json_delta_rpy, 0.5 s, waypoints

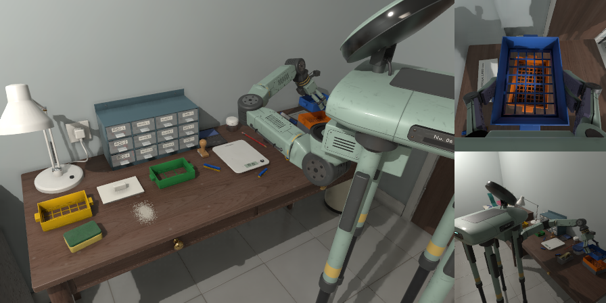R 487 -604 160, -31 -56 -77, -88 48 1, 105. Base. Camera 22 849 770, 47 -71 -53, -82 -57 3

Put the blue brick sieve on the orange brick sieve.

{"arm": {"position": {"x": -2.3, "y": -4.3, "z": -16.6}, "rotation": {"roll": 0.0, "pitch": 0.0, "yaw": -1.6}, "grip": 0.81}, "base": {"forward": 0.3, "left": 0.0, "turn_left": 0.0}}
